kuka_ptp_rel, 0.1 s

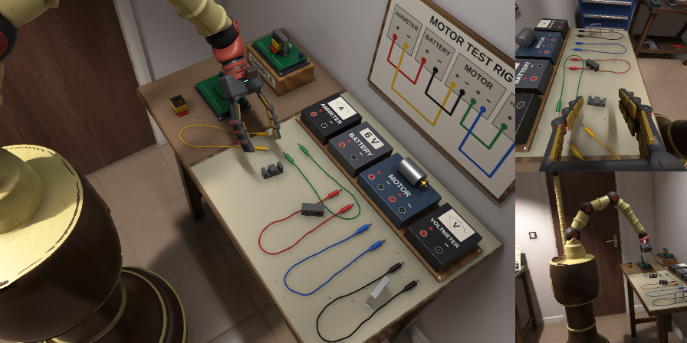R joints -2 36 28 84 -53 60 -43, 596 -169 952, -16 -70 -70, -99 14 9, 75. Torso joints 304. Camera 120 -702 1851, 37 43 -83, 75 -66 -1

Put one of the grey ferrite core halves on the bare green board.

PTP_REL {A1 0.35, A2 1.28, A3 -0.15, A4 -1.26, A5 1.04, A6 0.38, A7 1.34}
